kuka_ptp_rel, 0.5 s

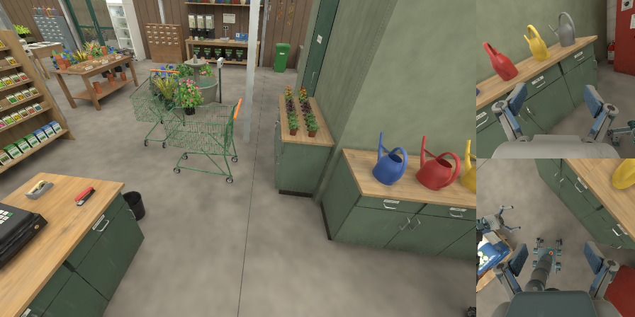R joints -25 143 64 141 -72 65 -92, 325 -114 1279, 45 4 -89, 10 -100 0, 96. L joints 0 24 -8 102 106 -64 78, 421 101 996, 25 -96 -7, -90 -21 -38, 96. Torso joints 486. Base. Camera 1050 1672 1985, 61 -49 -62, -60 -80 3

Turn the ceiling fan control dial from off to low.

SET_base({forward 142.8, left 49.2, turn_left 10.49})
